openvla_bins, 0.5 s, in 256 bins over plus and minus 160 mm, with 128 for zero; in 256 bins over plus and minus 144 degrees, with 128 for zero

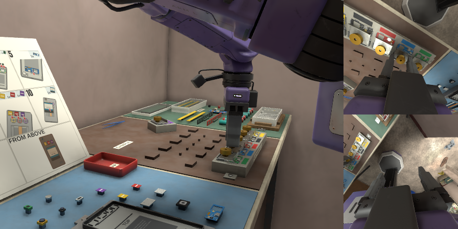R 482 -218 826, -4 98 21, 86 -8 50, 94. L 141 56 713, -3 98 22, -13 21 -97, 36. Base. Camera 252, 3 -98 -21

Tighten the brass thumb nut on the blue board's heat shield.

128 128 128 128 128 128 255 128 129 128 130 74 116 98 128 128 128
